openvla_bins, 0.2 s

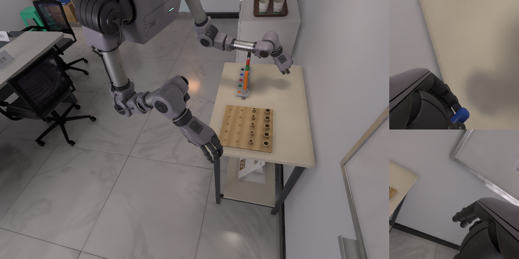R 36 58 736, 10 63 77, 87 32 -37, 96, tips 15 -12 123, 26 105 124, 5 106 125, -16 106 122, -40 102 103. L 510 -349 1199, 50 2 86, -42 -87 26, 13, tips 15 -33 124, 22 -61 125, 5 -60 125, -12 -41 57, -27 -39 53. Base. Camera 849, -10 -63 -77

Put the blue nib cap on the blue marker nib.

128 128 128 128 128 128 255 128 128 128 128 128 128 128 128 128 128 128 128 128 128 128 112 101 133 182 152 150 0 128 128 128 128 128 128 128 128 128 128 128 128 128 127 127 128 128 128
